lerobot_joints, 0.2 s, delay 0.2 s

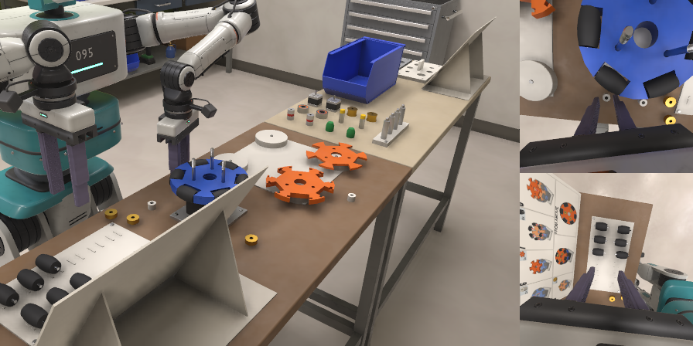R joints 105 62 -82 119 -73 105 -27, 370 -265 1053, 0 0 -100, -100 6 0, 55. L joints 106 31 -110 125 -86 73 -77, 330 95 905, 0 0 -100, 20 -98 0, 32. Torso joints 359. Base. Camera 1008 -764 1520, -41 78 -48, 87 49 6
{"right_j1.pos": 104.9, "right_j2.pos": 61.8, "right_j3.pos": -81.8, "right_j4.pos": 118.7, "right_j5.pos": -73.1, "right_j6.pos": 104.9, "right_j7.pos": -26.7, "right_grip.pos": 43, "left_j1.pos": 105.6, "left_j2.pos": 30.5, "left_j3.pos": -109.9, "left_j4.pos": 125.2, "left_j5.pos": -85.5, "left_j6.pos": 72.8, "left_j7.pos": -76.8, "left_grip.pos": 25, "t1.pos": 358.6, "forward.pos": 0.0, "left.pos": 0.0, "turn_left.pos": 0.0}

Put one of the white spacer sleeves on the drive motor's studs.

{"right_j1.pos": 105.0, "right_j2.pos": 61.7, "right_j3.pos": -81.7, "right_j4.pos": 118.6, "right_j5.pos": -73.0, "right_j6.pos": 105.0, "right_j7.pos": -26.7, "right_grip.pos": 43, "left_j1.pos": 102.7, "left_j2.pos": 29.7, "left_j3.pos": -112.6, "left_j4.pos": 124.7, "left_j5.pos": -90.0, "left_j6.pos": 70.5, "left_j7.pos": -75.6, "left_grip.pos": 25, "t1.pos": 357.6, "forward.pos": 0.1, "left.pos": 0.0, "turn_left.pos": 0.0}
